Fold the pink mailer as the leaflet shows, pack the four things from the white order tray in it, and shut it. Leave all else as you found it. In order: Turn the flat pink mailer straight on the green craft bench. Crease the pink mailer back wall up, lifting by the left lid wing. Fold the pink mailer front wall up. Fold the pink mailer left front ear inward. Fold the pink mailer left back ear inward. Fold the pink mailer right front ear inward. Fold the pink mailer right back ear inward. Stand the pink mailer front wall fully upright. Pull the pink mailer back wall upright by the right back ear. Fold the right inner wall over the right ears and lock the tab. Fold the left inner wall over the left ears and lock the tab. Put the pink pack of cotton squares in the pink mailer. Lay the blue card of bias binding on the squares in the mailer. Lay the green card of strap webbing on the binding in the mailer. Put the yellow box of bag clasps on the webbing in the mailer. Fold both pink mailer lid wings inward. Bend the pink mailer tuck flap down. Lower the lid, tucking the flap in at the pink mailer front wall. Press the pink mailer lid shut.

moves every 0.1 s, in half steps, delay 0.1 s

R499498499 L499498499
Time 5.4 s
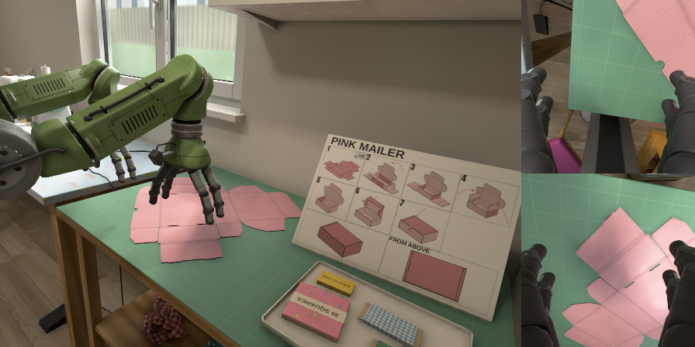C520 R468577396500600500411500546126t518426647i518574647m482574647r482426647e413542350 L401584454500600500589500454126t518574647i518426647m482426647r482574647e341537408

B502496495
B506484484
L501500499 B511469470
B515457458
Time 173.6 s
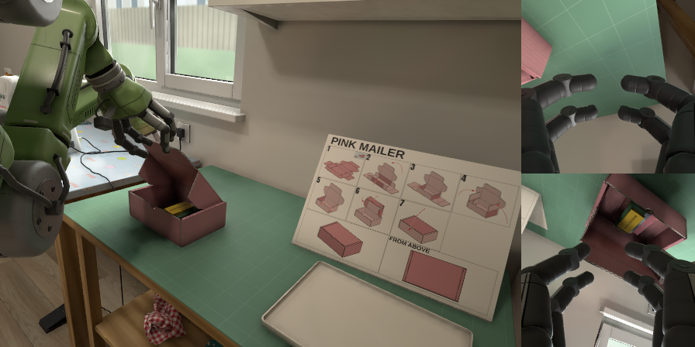C520 R449546409536582545407537507036t518474647i518526647m482526646r482475646e438543321 L431580487538591514474496596022t519519631i518481631m482481630r482519630e372548411

R486474524484464481500e492492540 L527508531494562508500
R484476523484464481500e492490540 L536514522497562508500
R484476523484464481500e492490540 L557530503504560508500
R484478523484464481500 L580546480511558505500
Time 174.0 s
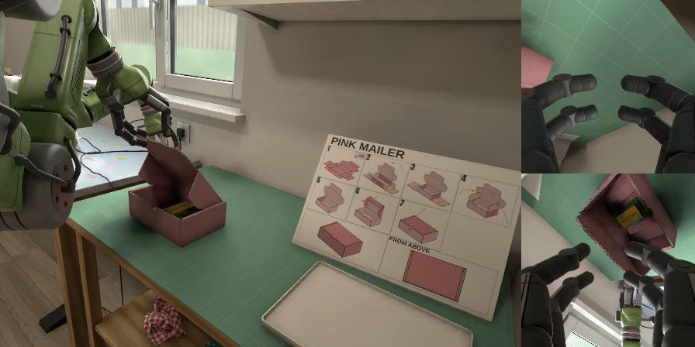C520 R445542414536583544415548478036t518474647i518526647m482526646r482475646e436541329 L440586490535594497519496598022t519519631i518481631m482481630r482519630e380543425

R486484524484464481500 L593554467513554502500
R485490529485464483500 L597556462514550500500
R483498535485464483500 L594558455514546500500
R482504536484464484500e496492517 L588556446513540499500e543540491
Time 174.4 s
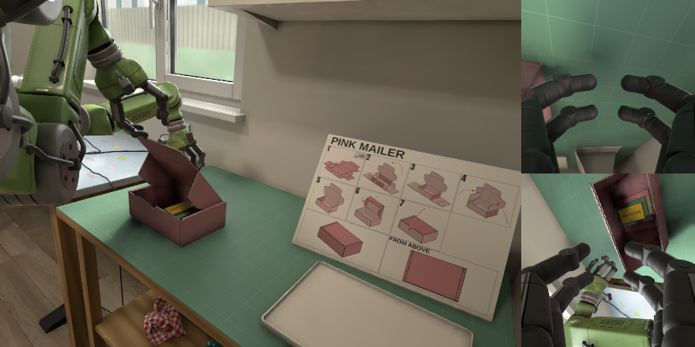C520 R443540420535583543429554454036t518474647i518526647m482526646r482475646e434537335 L458596483532595493550490586022t519519631i518481631m482481630r482519630e391545427

R482506536484464484500 L571546432508524498500
R483506535486466485500 L551532426
R488502521492478490500 L526516448
L508504478
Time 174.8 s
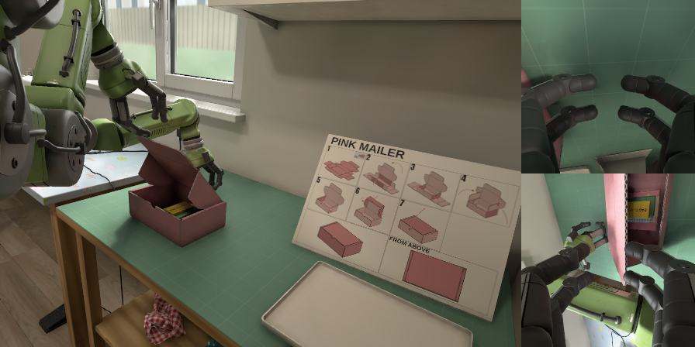C520 R440541427535584542447554435036t518474647i518526647m482526646r482475646e433534341 L470604470531595493559487579022t519519631i518481631m482481630r482519630e395551421

hold
L500500500500500500500
hold
hold
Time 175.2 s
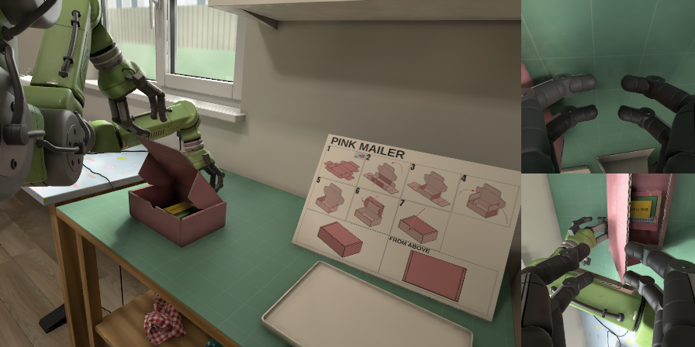C520 R440542427534584542447555435036t518474647i518526647m482526646r482475646e433535341 L470604470531595493559487579022t519519631i518481631m482481630r482519630e395551421

hold
R498498496
R496496495
hold
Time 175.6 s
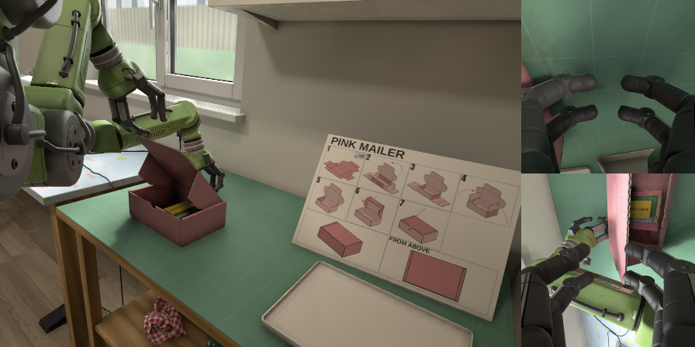C520 R439541427534584543447555435036t518474647i518526647m482526646r482475646e433535340 L470604470531595493559487580022t519519631i518481631m482481630r482519630e395551421

hold
hold
R490514486507500493500t500504500i500496500m500496500r500503500e500532486 L498498496e502498501
R481530475516500487500t500506498i500491498m500492498r500508498 L496498495
R485538480515500489500t500502500i500498500m500499500r500501500 L496498492
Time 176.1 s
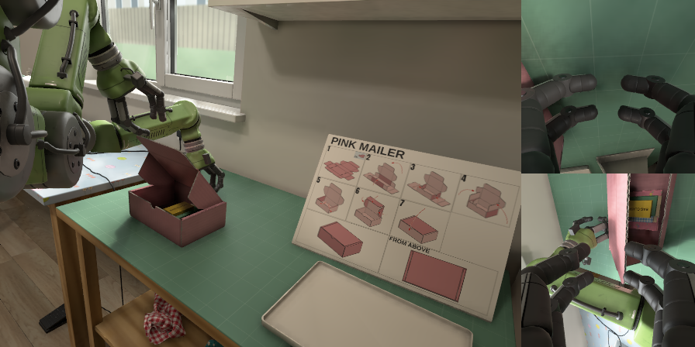C520 R438544425538580547450560438029t518477646i518522646m482522646r482478646e433541337 L470604470531595493559487580022t519519631i518481631m482481630r482519630e394551421

R496536495510500492500t500503499i500495499m500496499r500504499
R507534507t500510497i500487495m500487496r500513496 L496500495
R511528515501500498500t500501500i500498500m500499500r500501500
R511522515t500496502i500506502m500505502r500495502 L498500496
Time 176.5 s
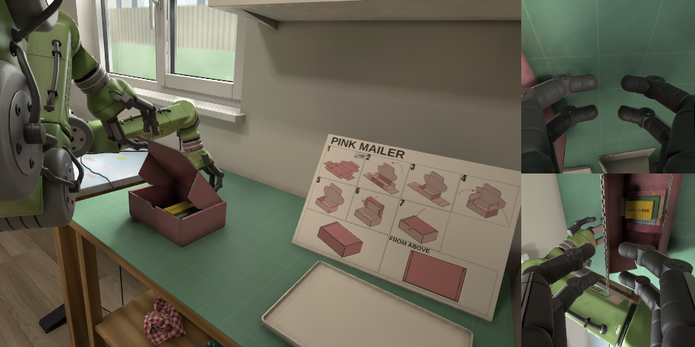C520 R438551425541576550452565441013t518484644i518513643m482514644r482486644e434547334 L469604469531595493559487580022t519519631i518481631m482481630r482519630e394552420

R506516509 L498498496
R503508502
hold
L499498497
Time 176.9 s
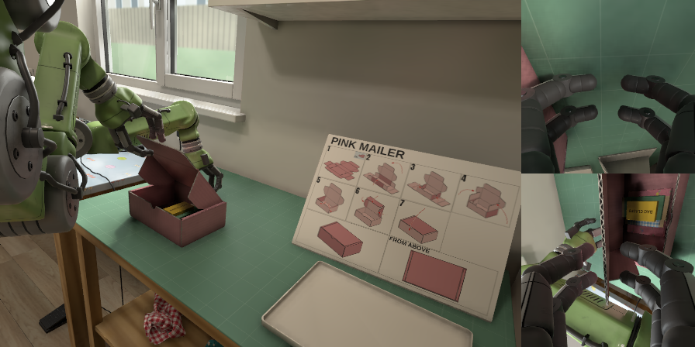C520 R440554428541576550452565441028t518478647i518521646m482522646r482478646e434548334 L469604469531595493559487580022t519519631i518481631m482481630r482519630e393552420

hold
Rt500503500i500498500m500498500r500502500
Rt500505500i500495500m500495500r500504500
Rt500505500r500504500
Rt500505500i500495500m500495500r500504500
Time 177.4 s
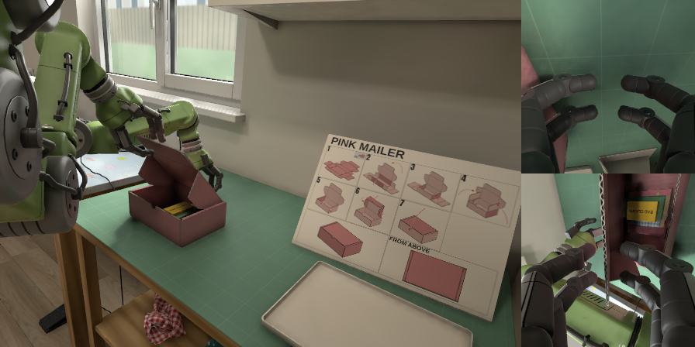C520 R440554428541576551452565441020t518482647i518518646m482518646r482481646e434548334 L469604468531595493559487580022t519519631i518481631m482481630r482519630e393552420

Rt500505500i500495500m500495500r500504500
Rt500505500i500495500m500495500r500504500
Rt500505500i500495500m500495500r500504500
Rt500505500i500495500m500495500r500504500
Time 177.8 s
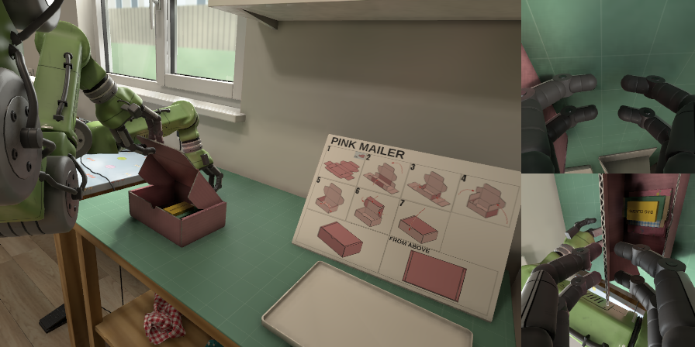C520 R440554428541576551452565441009t518488647i518513647m482513647r482485646e434548334 L469604468531595493559487580022t519519631i518481631m482481630r482519630e393552420

Rt500505500i500495500m500495500r500504500
Rt500500499i500495500m500495500r500504500
R499500497501500498500t500499499i500495500m500495500r500504500
R498502496511500491500m500499500r500505500
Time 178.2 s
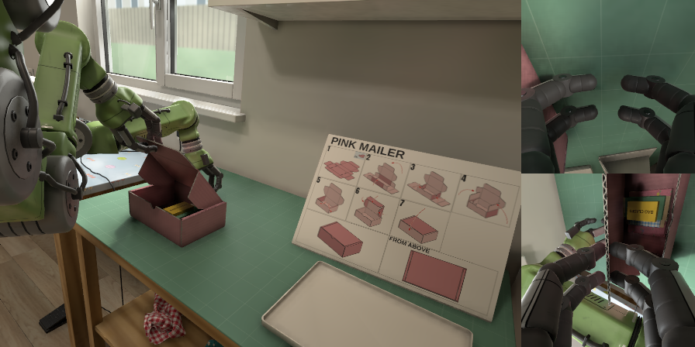C520 R440554428541576551453565441002t518490647i518507647m482507647r482490647e434548334 L469604468531595493559487580022t519519631i518481631m482481630r482519630e393552420

R498504496522500481500i500499500m500499500r500501500
R496504495528500478500t500508497i500491495m500490495r500510495
R496506495529500476500t500514494i500481490m500480490r500519490
R498508496530500477500t500518491i500475485m500475485r500525485
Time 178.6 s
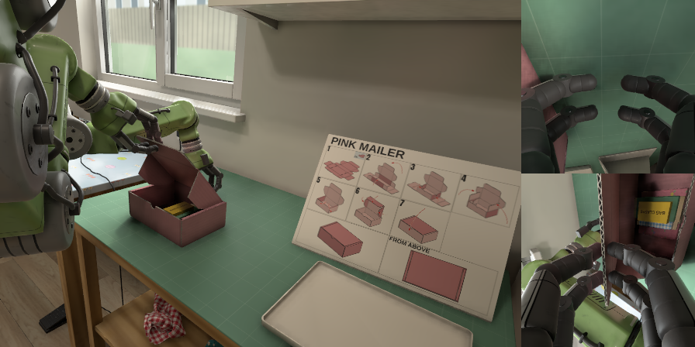C520 R440554427551559563463581454000t518491646i518505646m482506646r482491646e436554327 L469604468531595493559487580022t519519631i518481631m482481630r482519630e393552420

R498510496529500479500i500476486r500525486
R498514496528500478500i500477487m500477486
R496516495529500476500i500478487m500477487
R498524496529500476500
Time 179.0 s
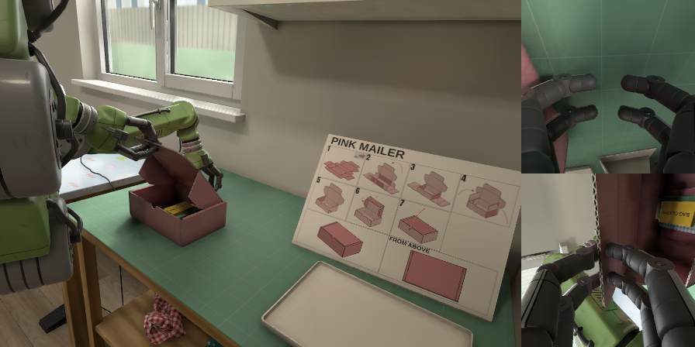C520 R440555427558539571476592470000t518491646i518504645m482505645r482491646e441558320 L469604468531595493559487580022t519519631i518481631m482482630r482519630e393552420

R500530500529500476500 Lm500499500
R502540504525500478500
R506548509519498484500i500480489m500479489 Li500499500
R511554515511498491500i500478487m500478487r500525486 Lm500496501
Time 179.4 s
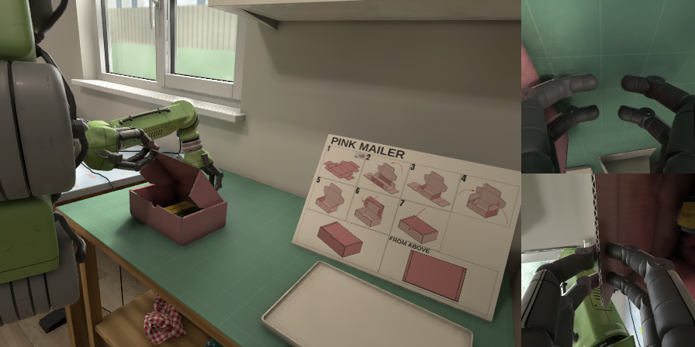C520 R439560427563514577491599489000t518491646i518504645m482504645r482491646e444562316 L469604469531595493559486579021t519519631i518482631m482484630r482519630e394551421

R513548516505500496500 Li500498500m500495501
R509530508t500516493i500475485m500475485r500523488 Lm500495501
Li500498500m500494501
R503510502497500501500 Li500497500
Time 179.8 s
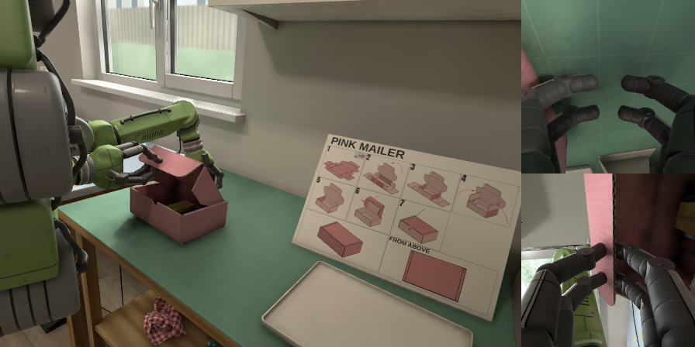C520 R441566429563508578495600494000t518493645i518506647m482506647r482491645e444563316 L469604469531595493559487579021t519519631i518482630m482483630r482519630e394551421

Lm500494501
Rt500514494m500473483
Lm500494500
Rt500510495i500479488m500479488r500518492
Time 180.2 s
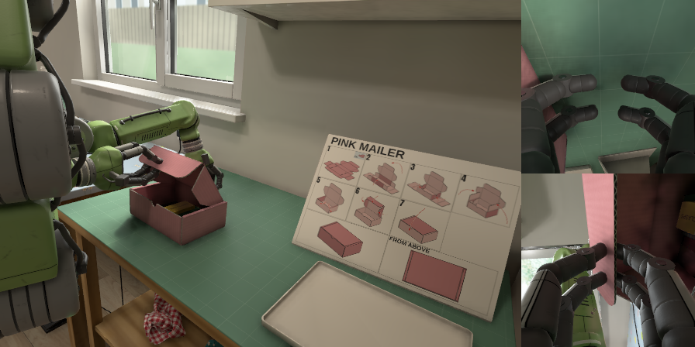C520 R441567429562507578495600495000t518493645i518506647m482506647r482491645e443563316 L469604469531595493559487579022t519519631i518481630m482482631r482519630e394551421

R503506499t500504499i500493497m500492497r500506498
R503504499t500499500i500501500m500501500r500499500 Li500498501m500495501
R501500498t500499500i500501500m500501500
R499494497t500498500i500501499m500501499r500498500 Li500500501
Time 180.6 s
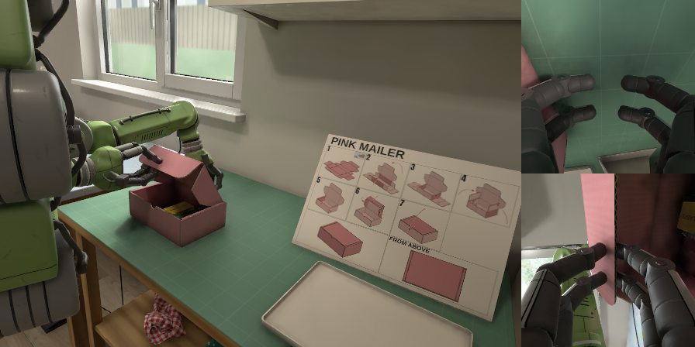C520 R441567429562508578495600494001t518491645i518508648m482508648r482490645e444563316 L469604469531595493559487580024t519519631i518479631m482479631r482519630e394552420

R496488495t500498500i500502499m500502499r500497500 Li500501500m500498500
R496482492495500504500t500494500i500507499m500507499r500494500 Li500502499
R496478495493502507500t500487501i500514500m500514500r500486501 Lm500499500
R499478497491502506500t500480500i500517500m500518500r500479501
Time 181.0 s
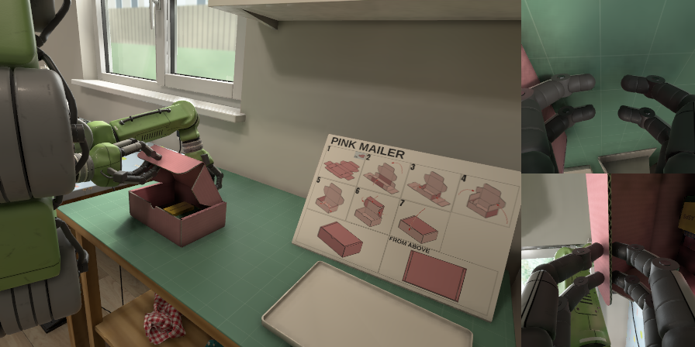C520 R440564428562511577493599492011t518485646i518512646m482512647r482485645e444562316 L469604469531595493559487580023t519519631i518480631m482479631r482519630e394552420

R499478497491500506500t500477499i500516500m500517500r500476500
R498476496489500509500t500487500r500488500 Lm500501500
R493472493483500515500t500500501m500505500r500499500
R489470488475500522500t500506501r500506501
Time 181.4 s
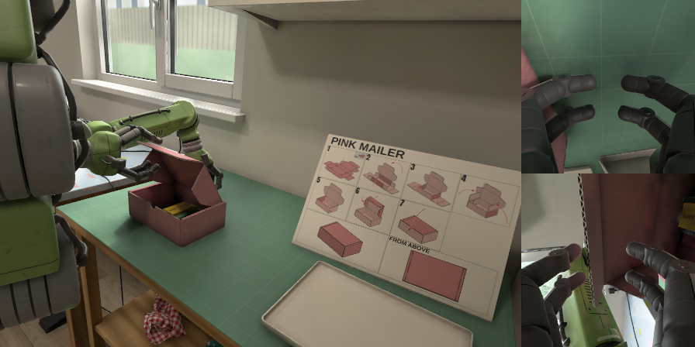C520 R440559427562521576487598484051t518463646i518530647m482530647r482463646e443560317 L469604468531595493559487580023t519519631i518481630m482479631r482519630e393552420

R489468485471500524500 Lm500502500
R487470486470500523500r500503500
R491468492470502523500
R498466499469502524500
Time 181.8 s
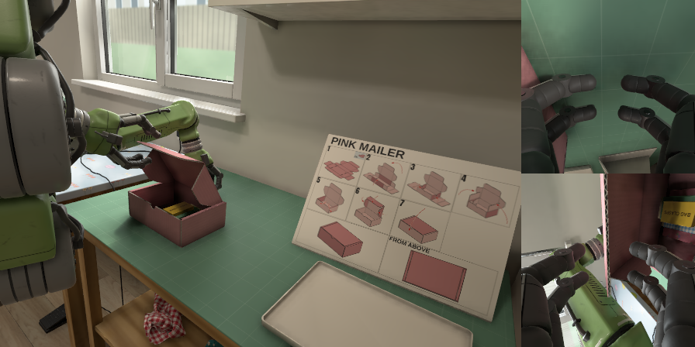C520 R437553424555549568469587462046t518469647i518531647m482531647r482469647e439556323 L469604468531595493559487580023t519519631i518481630m482481631r482519630e393552420

R508464510470500526500
R515464520470500526500
R519470525469500524500
R522480528470500523500
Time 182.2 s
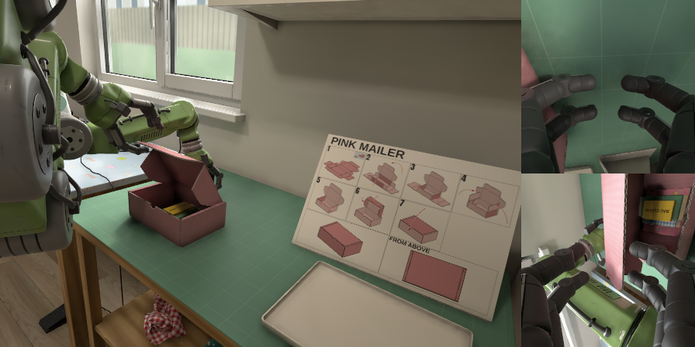C520 R439547427545570556456572446046t518469647i518531647m482531647r482469647e433547336 L469604468531595493559487580023t519519631i518481630m482481631r482519630e393552420

R529494532471500524500
R528504534472500522500
R518504520483500515500
R507500505
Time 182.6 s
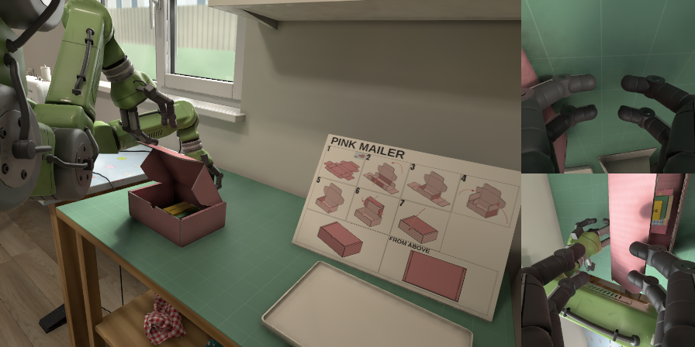C520 R445547434532586539446551433046t518469647i518531647m482531647r482469647e433539348 L469604469531595493559487580023t519519631i518481630m482481631r482519630e393552420

hold
R498498496
R498502499
R499518497500500500500
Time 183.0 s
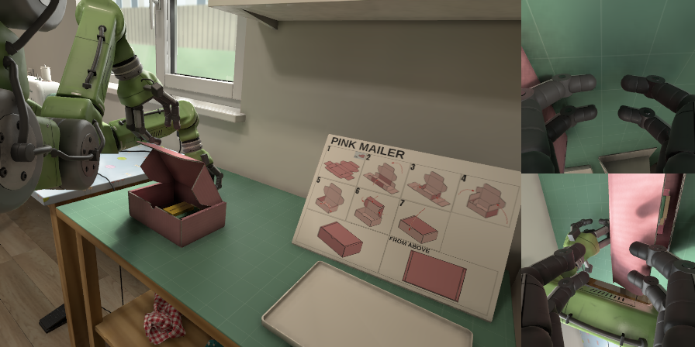C520 R445547434532587539445550433046t518469647i518531647m482531647r482469647e433539348 L469604468531595493559486580023t519519631i518481630m482481631r482519630e393552420

R498534496
R496540492499498502500
R494542491
R494538488499500502500
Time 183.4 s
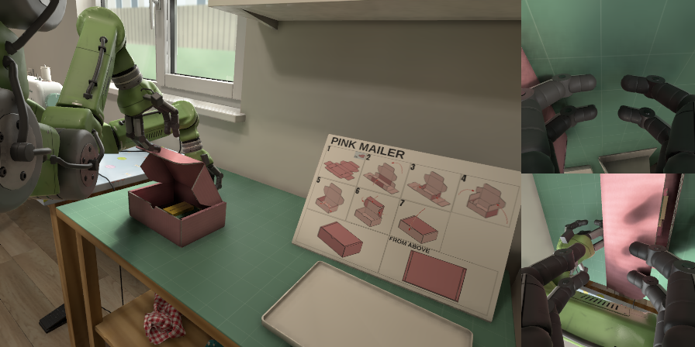C520 R444554433530587538446549432046t518469647i518530646m482530647r482469647e434544346 L469604469531595493559487580023t519519631i518481630m482481631r482519630e393552420

R490536486496500502500m500502500
R490534483496500502500e501506481
R487534484496500502500
R488544482496500502500
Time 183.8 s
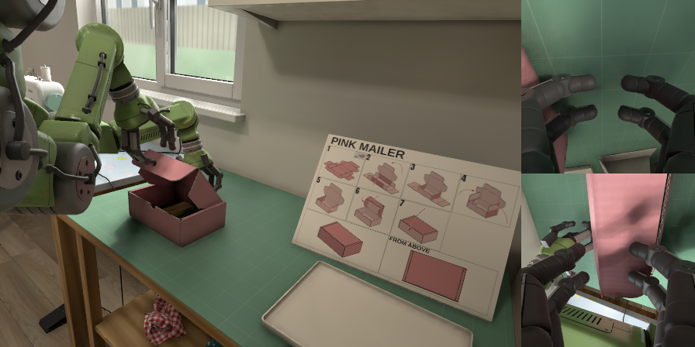C520 R442562430529589536445546431046t518469647i518531646m482531646r482469647e434546342 L469604468531595493559486580023t519519631i518481630m482481631r482519630e393551420

R488554482498500503500
R496552492499500502500
R502544504
R509534511m500500501
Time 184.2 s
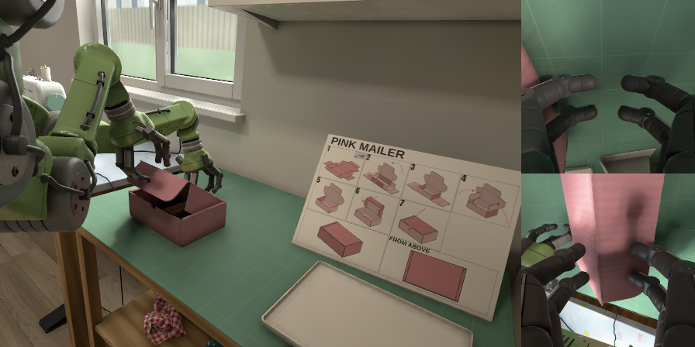C520 R440573428527590534444544430047t518469647i518532646m482532646r482469647e435550339 L469604468531595493559486580022t519519631i518481630m482481631r482519630e393551420

R513528514
R511522512
R505518506m500498500 Lm500499500
R500516500506500495500m500497500
